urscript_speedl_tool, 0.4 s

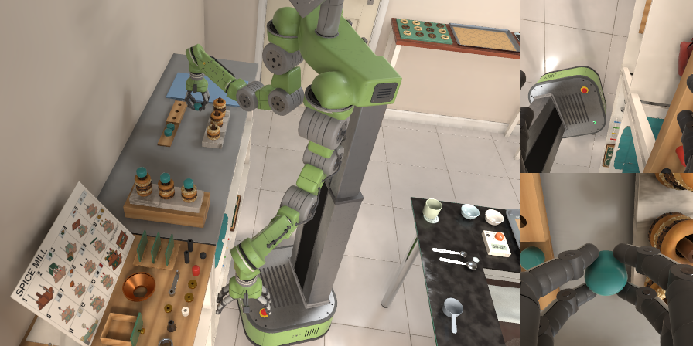R -199 1179 1632, -1 100 0, 99 1 -10, 11, tips 19 -13 146, 18 14 147, -18 16 146, -18 -16 146. L 35 1190 660, 0 100 0, -100 0 -2, 126, tips 18 74 147, 18 -74 147, -18 -74 147, -18 74 147. Base. Camera 1311, 5 70 72, 100 -7 0

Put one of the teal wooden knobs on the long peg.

speedl(in_tool([0.155, 0.146, -0.041, 0.00, 0.00, 0.00]), a=5) # right
rq_move(255) # right
set_thumb([0.000, 0.000, 0.000]) # right
set_index([0.000, 0.000, 0.000]) # right
set_middle([0.000, 0.000, 0.000]) # right
set_ring([0.000, 0.000, 0.000]) # right
speedl(in_tool([0.000, 0.000, 0.000, 0.00, 0.00, 0.00]), a=5) # left
rq_move(0) # left
set_thumb([0.000, 0.000, 0.000]) # left
set_index([0.000, 0.000, 0.000]) # left
set_middle([0.000, 0.000, 0.000]) # left
set_ring([0.000, 0.000, 0.000]) # left
set_base([0.000, 0.000, 0.000])
